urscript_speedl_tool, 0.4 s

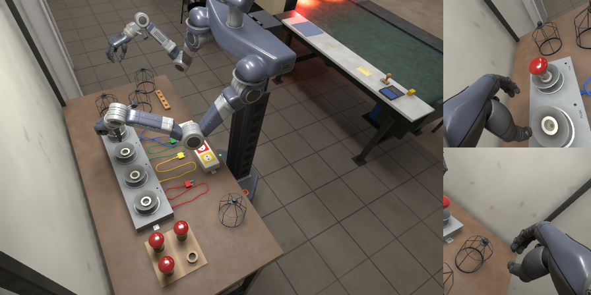R -487 839 1221, -27 94 -21, -75 -34 -57, 20, tips 15 29 124, 24 65 126, 7 64 125, -10 40 66, -21 39 59. L -422 929 791, 0 100 0, 83 1 -55, 68, tips 15 -5 124, 23 -88 125, 7 -88 125, -10 -40 66, -21 -39 59. Base. Camera 1117, 5 78 62, 100 -6 0

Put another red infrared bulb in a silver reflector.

speedl(in_tool([-0.001, 0.000, 0.000, 0.00, 0.00, 0.00]), a=5) # right
rq_move(200) # right
set_thumb([0.000, 0.000, 0.000]) # right
set_index([0.000, 0.000, 0.000]) # right
set_middle([0.000, 0.000, 0.000]) # right
set_ring([0.000, 0.000, 0.000]) # right
set_little([0.000, 0.000, 0.000]) # right
speedl(in_tool([-0.131, 0.202, 0.021, 0.00, -0.01, -0.37]), a=5) # left
rq_move(74) # left
set_thumb([0.000, 0.000, 0.000]) # left
set_index([0.000, 0.000, 0.000]) # left
set_middle([0.000, 0.000, 0.000]) # left
set_ring([0.000, 0.000, 0.000]) # left
set_little([0.000, 0.000, 0.000]) # left
set_base([0.000, 0.000, 0.000])
